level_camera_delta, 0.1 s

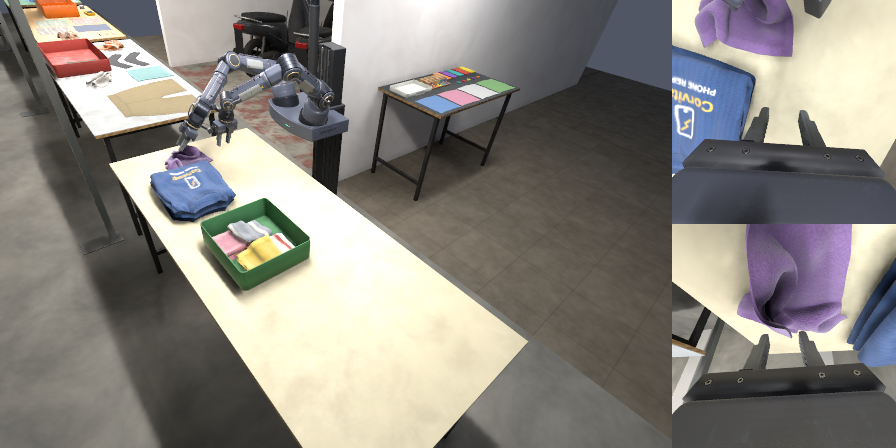R -718 954 1676, -55 81 -20, 47 10 -88, 42. L -484 890 1629, -23 97 10, 63 7 78, 42. Base. Camera 1045, 5 64 76, 100 -8 0

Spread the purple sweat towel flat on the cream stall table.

R496511497503503512500 L500500500 B500500500
